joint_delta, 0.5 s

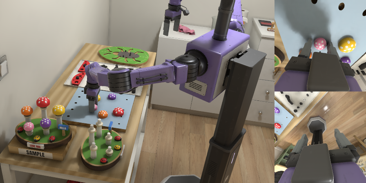R joints 149 43 58 115 99 103 -154, 397 -150 358, 0 0 -100, 0 -100 0, 94. L joints 85 64 74 94 -71 -82 85, 505 353 36, 0 0 -100, 50 -87 0, 54. Torso joints 821. Camera -463 1342 983, 49 -70 -52, -79 -61 8

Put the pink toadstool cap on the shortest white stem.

L499499498498498504495477
